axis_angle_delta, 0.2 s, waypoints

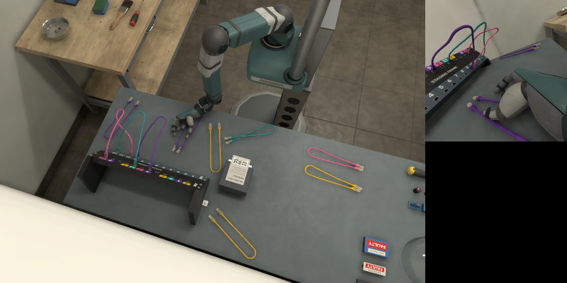R 361 488 850, -6 93 -36, 100 6 -2, 27, tips 15 18 124, 16 76 125, 6 43 75. Base. Camera -10 936 2090, 16 -34 -93, -95 -31 -5

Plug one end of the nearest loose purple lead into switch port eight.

position: -0.1 0.0 0.0; rotation: 0.01 -0.10 1.00 0.4; gripper: 2.7; thumb: 0.0 0.0 0.0; index: 0.0 0.0 0.0; middle: 0.0 0.1 -0.1
